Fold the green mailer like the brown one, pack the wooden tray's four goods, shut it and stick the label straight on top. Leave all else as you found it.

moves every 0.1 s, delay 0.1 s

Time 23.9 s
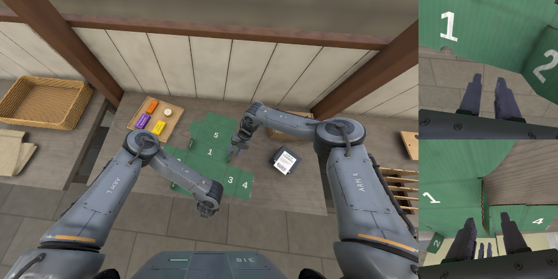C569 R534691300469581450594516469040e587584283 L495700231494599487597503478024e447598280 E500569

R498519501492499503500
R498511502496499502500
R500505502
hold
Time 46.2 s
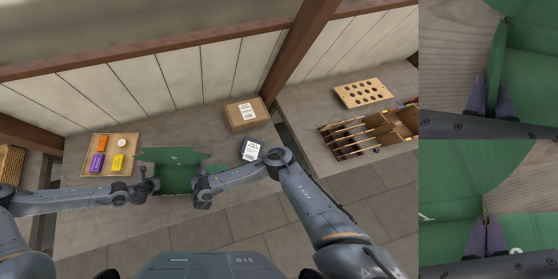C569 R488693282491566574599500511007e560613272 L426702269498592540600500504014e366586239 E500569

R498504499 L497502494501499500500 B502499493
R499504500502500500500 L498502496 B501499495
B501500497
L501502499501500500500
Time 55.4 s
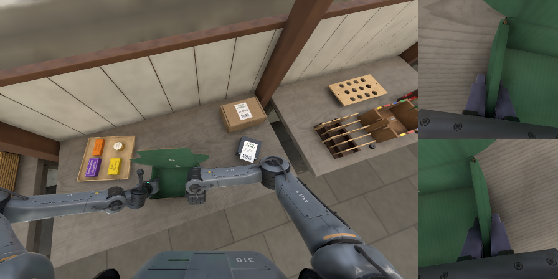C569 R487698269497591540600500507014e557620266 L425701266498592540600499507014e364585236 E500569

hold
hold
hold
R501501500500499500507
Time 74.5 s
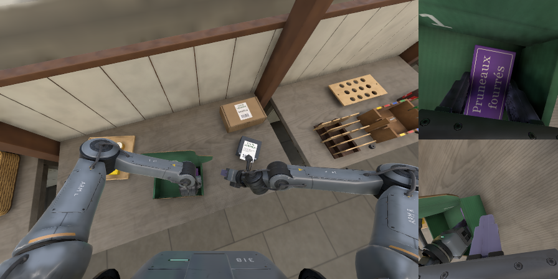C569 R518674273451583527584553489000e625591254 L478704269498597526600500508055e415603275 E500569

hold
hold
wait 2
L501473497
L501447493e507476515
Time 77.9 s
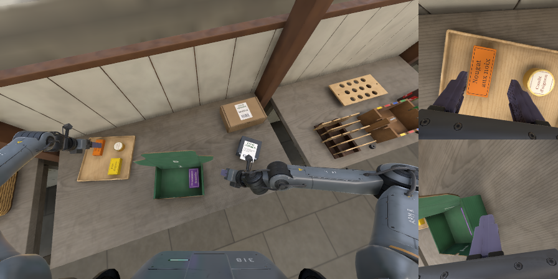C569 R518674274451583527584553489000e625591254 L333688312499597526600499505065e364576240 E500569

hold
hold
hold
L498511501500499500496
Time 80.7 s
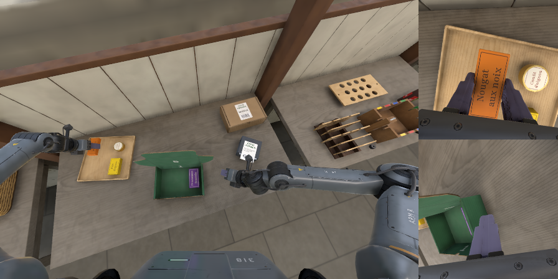C569 R518674273451583527584553489000e625591254 L338685308498597526600500507044e360573233 E500569

L554494466
L555496466
L554496467
L554495466
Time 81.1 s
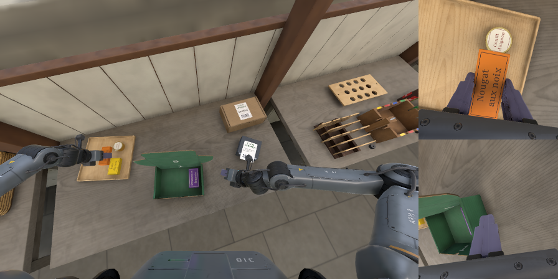C569 R518674273451583527584553489000e625591254 L362682294498596526600500507044e355568217 E500569

L554495466
L554496466500499500500
L554496467
L553496466
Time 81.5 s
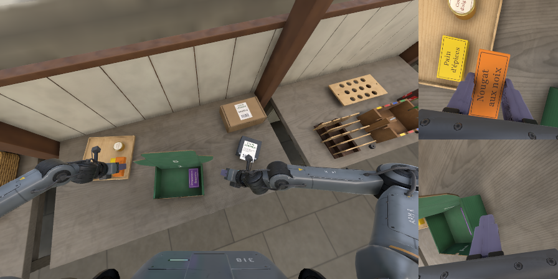C569 R518674273451583527584553489000e625591254 L386680279497596526600501508044e355567210 E500569

L553495467
L555496468
L558497477e507514539
L561498487499500499500e517519563
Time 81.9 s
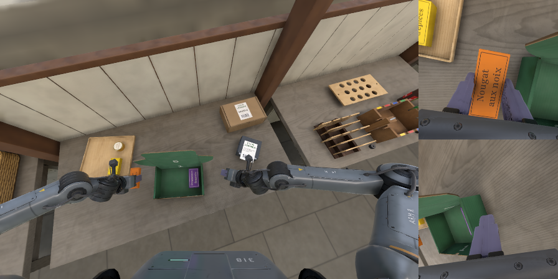C569 R518674273451583527584553489000e625591254 L410678264497596526600501508044e355569214 E500569

L560498498e530522580
L558500503
L557500505
L556500505
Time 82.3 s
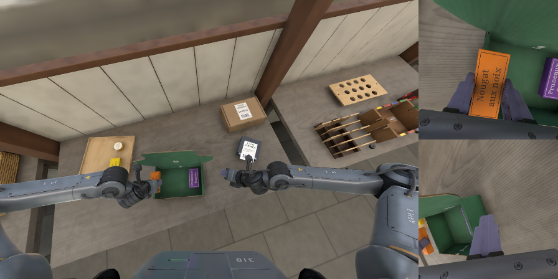C569 R518674273452583527584553489000e625591254 L436677262498597526600500508044e367579245 E500569

L552508505
L543525507e555524534
L530541508e532528510
L514553509e507530490
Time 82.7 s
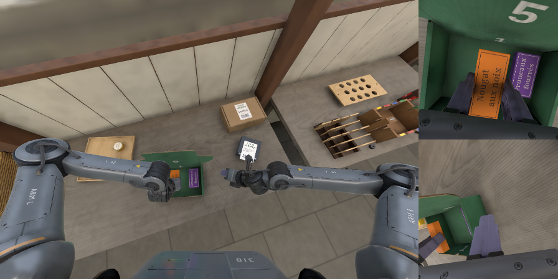C569 R518674273452583527584553489000e625591254 L457680264498597526600500508044e394590270 E500569

L502551507
L497533504
L498515502501500500510
L498505501501500500507
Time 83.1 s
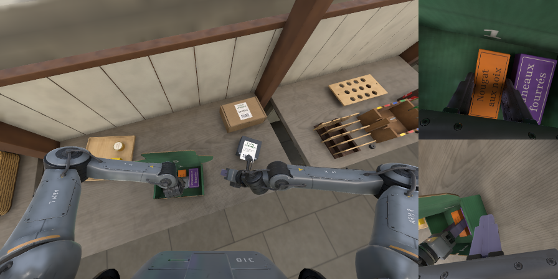C569 R518674273452583527584553489000e625591254 L462701267497597525600500508044e396600267 E500569

hold
hold
L500500500
hold
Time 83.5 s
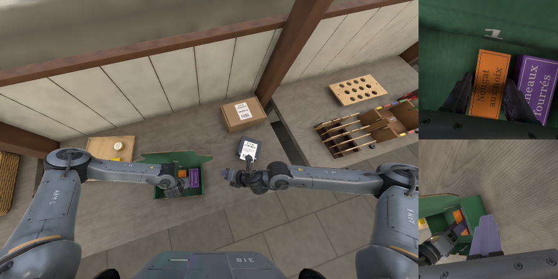C569 R518674273451583527584553489000e625591254 L462703268498596526600500508051e396600266 E500569

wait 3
L500474496
L500448493e499483509
L495440493500500500500e502471517
L487446493e497468514
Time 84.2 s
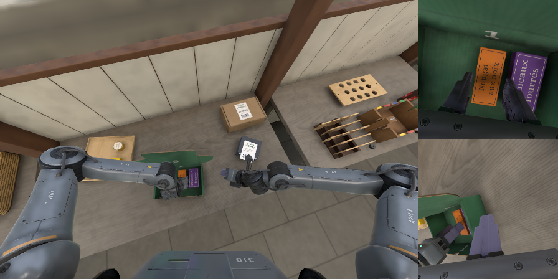C569 R518674273451583527584553489000e625591254 L462692266498596526600500508051e395597268 E500569

L467465493
L450485494
L442496494
L443499496
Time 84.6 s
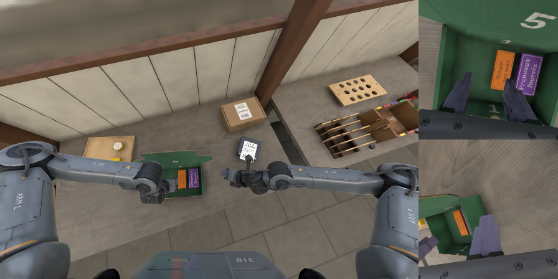C569 R518673273451583527584553489000e625591254 L449676263498597526600500508051e382585262 E500569

L442500497
L440500497500500500505
L439502503500501500500
L441504513500501500511
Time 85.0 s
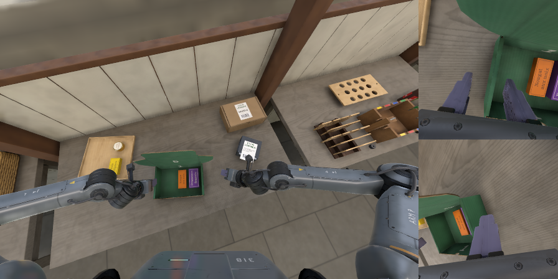C569 R518673273451583527584553489000e625591254 L423676261498597526600500509051e358574226 E500569

L443505520500501500500
L444506523500501500517
L444507525501501500500
L445507526501501500506
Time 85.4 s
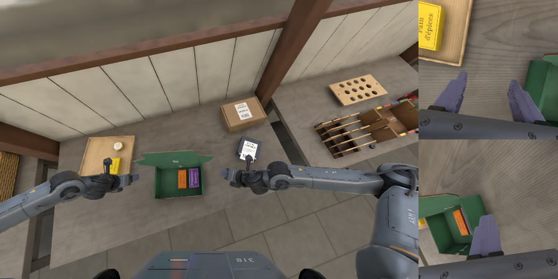C569 R518673273451583527584553489000e625591254 L398678269498597525600500507068e354567208 E500569

L445507525500501500500
L446508525500501500503
L454518522500501501500
L466532516
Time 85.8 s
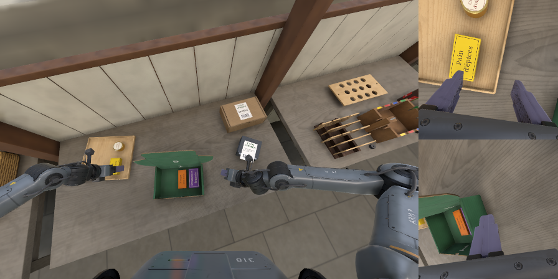C569 R518673273451583527584553489000e625591254 L376681278499597526600499506077e354566207 E500569

L481529508
L493513502
hold
hold
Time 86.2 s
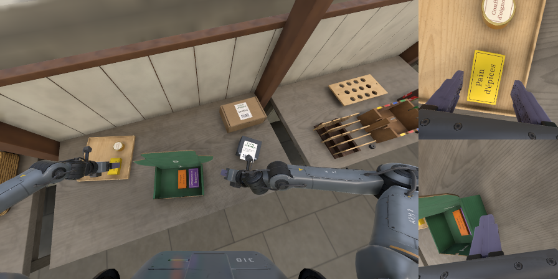C569 R518673273451583527584553489000e625591254 L363692284499597526600500505077e355570215 E500569

L499511500500499500496
L497522501500498500500
L499523501
L500518501
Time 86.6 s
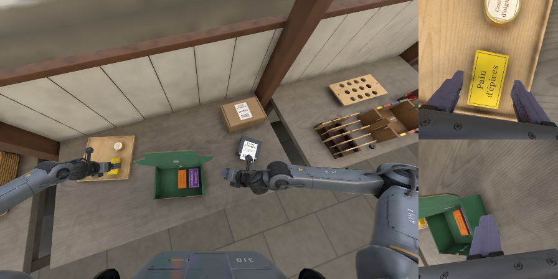C569 R518674273451583527584553489000e625591254 L362695284498597526600500506077e356572218 E500569

L500512501
L500507500500500500496
hold
L500500500500500500496
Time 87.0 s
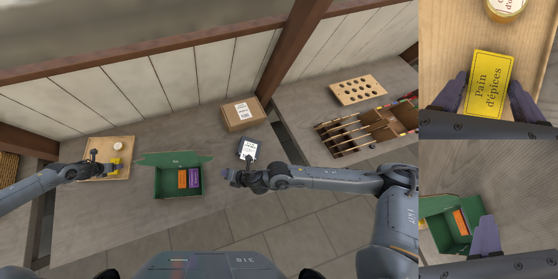C569 R518673273451583527584553489000e625591254 L362702285498597526600500507069e357575221 E500569

hold
L500500500500500500496
hold
L500500500500500500496
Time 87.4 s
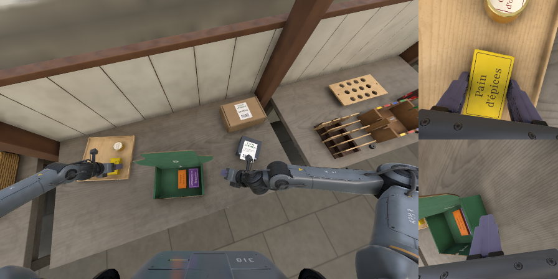C569 R518673273451583527584553489000e625591254 L362702285498597526600500507061e357575221 E500569

hold
L500500500500500500496
hold
L500500500500500500496
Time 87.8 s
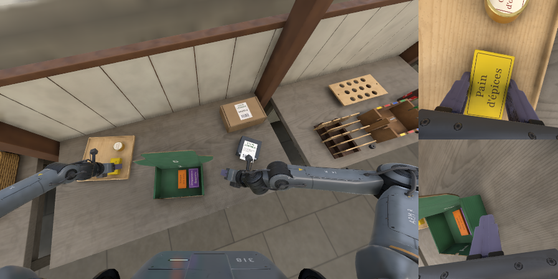C569 R518673273451583527584553489000e625591254 L362702285498597526600500507054e357575221 E500569

hold
L500500500500500500496
hold
L500500500500500500505
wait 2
L501473499
L505449497
L520452490
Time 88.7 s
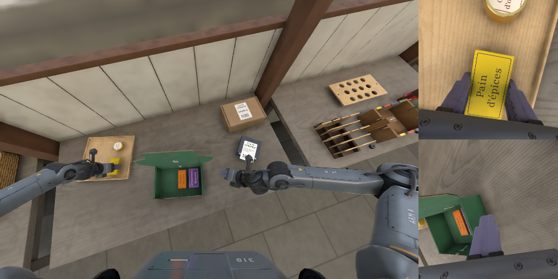C569 R518673273452583527584553489000e625591254 L363698284498597526600500507053e356573218 E500569

L541469482
L553482477
L555489475
L556492474500499500500
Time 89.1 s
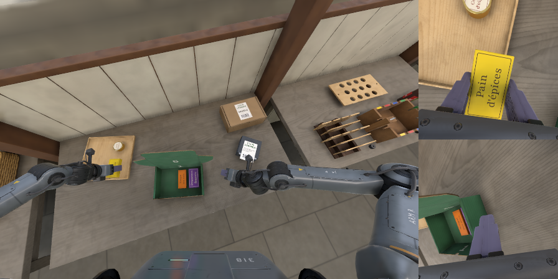C569 R518674273451583527584553489000e625591254 L375683279498597526600500507053e354566208 E500569

L557492474
L557492474
L556492476
L558495482e506518536
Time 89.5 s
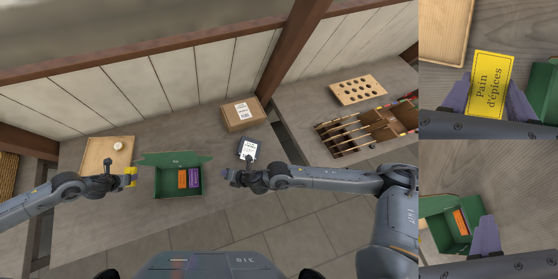C569 R518673273451583527584553489000e625591254 L403679266497596526600501508053e355568210 E500569

L560497490e514525556
L561498498
L558501503
L549516507e539541558
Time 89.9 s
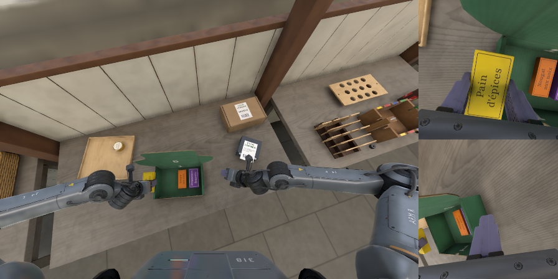C569 R518673273451583527584553489000e625591254 L429677261498596526600500508053e361578232 E500569

L537534509e534540534
L521549507e520530511
L506555509e507520498
L498542506
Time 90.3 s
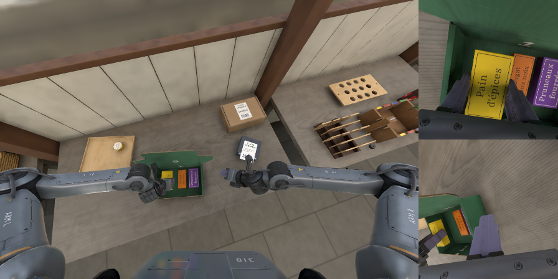C569 R518674274452583527584553489000e625591254 L446691265497597526600501508053e375595250 E500569

L498523502500500499510
L498509501500500499507
hold
hold
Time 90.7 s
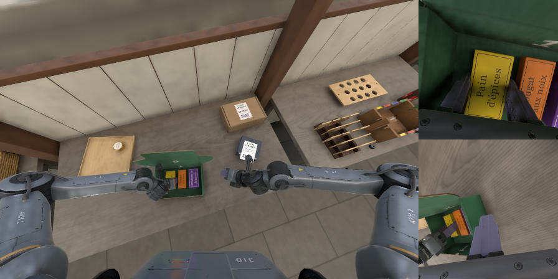C569 R518673273451583527584553489000e625591254 L445703266498597526600500508060e376598248 E500569

hold
hold
hold
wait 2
L501473496
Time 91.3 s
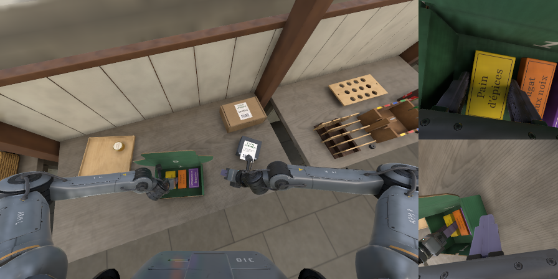C569 R518674273451583527584553489000e625591254 L445703266498597526600500508060e376598248 E500569

L500447493
L493440493
L484446492
L465466493
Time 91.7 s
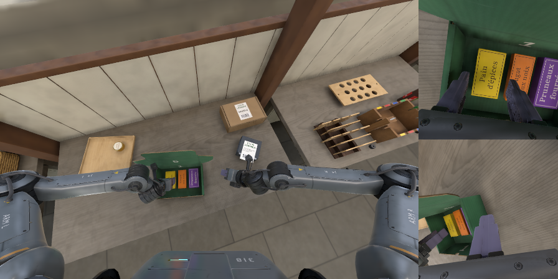C569 R518673273451583527584553489000e625591254 L445688264499597526600499508060e373592248 E500569

L447487494
L438497494
L438499499500500500503
L441501513
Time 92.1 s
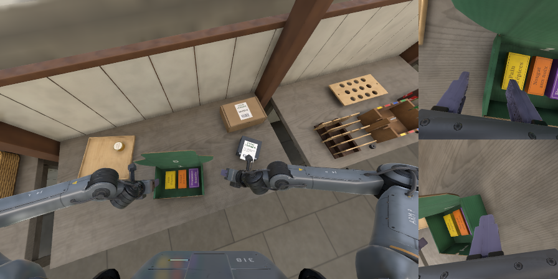C569 R518673273451583527584553489000e625591254 L425676261498597525600500508060e358577225 E500569

L447503528501500500507
L453505539501501500500
L457505544500501500504
L458505546
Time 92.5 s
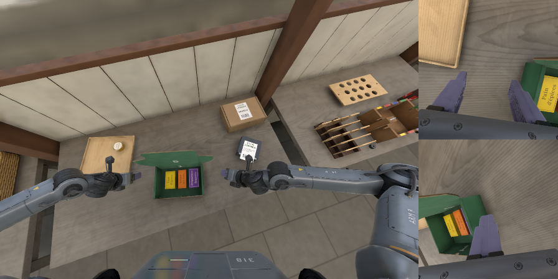C569 R518673273451583527584553489000e625591254 L401677271498596526600500507067e355568211 E500569

L459506547500501500503
L459506547
L459505547500500501504e505507525
L458505547500500501500e507507528
